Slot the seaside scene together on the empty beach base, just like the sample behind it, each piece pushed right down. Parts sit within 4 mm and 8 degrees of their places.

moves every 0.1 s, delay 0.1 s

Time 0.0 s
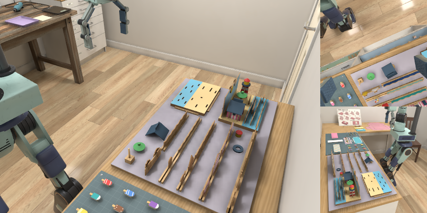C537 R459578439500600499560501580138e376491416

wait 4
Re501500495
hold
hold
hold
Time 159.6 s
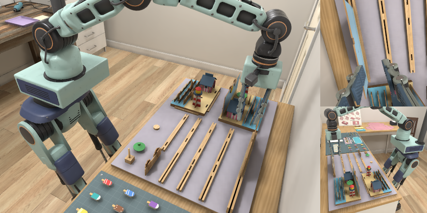C537 R569623400499600500408499540035e486536424

R510518482500505499500
R506524489499503500500
R503526495
R501526499
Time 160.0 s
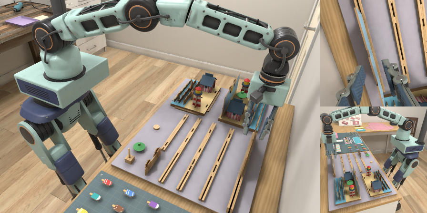C537 R572632393498600500411499546035e491548421

R500523499500500499500
R500517499
R500511500
hold
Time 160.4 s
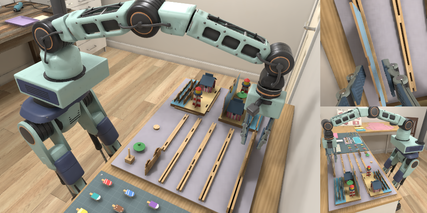C537 R573641393499600500411499546035e492552420

hold
hold
hold
R500500500500500500464
hold
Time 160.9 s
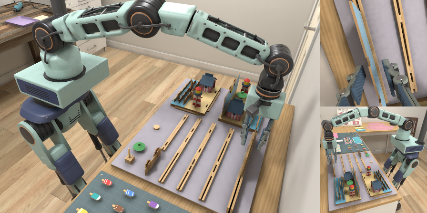C537 R573641393499600500411500546035e492552420

hold
hold
hold
hold
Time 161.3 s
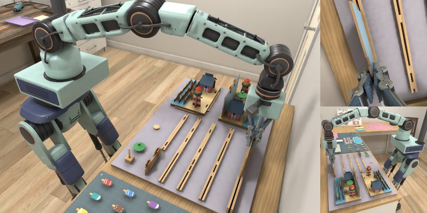C537 R573641393499600500411500546002e492552420

hold
hold
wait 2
R500497500
R500489500
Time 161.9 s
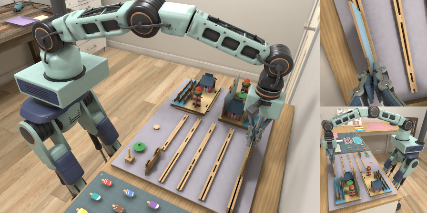C537 R573641393499600500411500546001e492552420

R500481501
R500475501
R500473502
R499471506
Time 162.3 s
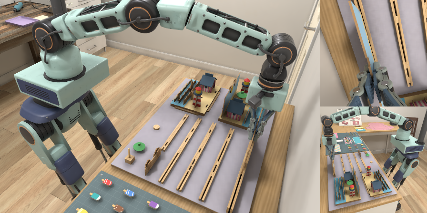C537 R573633393500600500411500546001e491549420

R497471516
R494471531
R491474543
R490477550
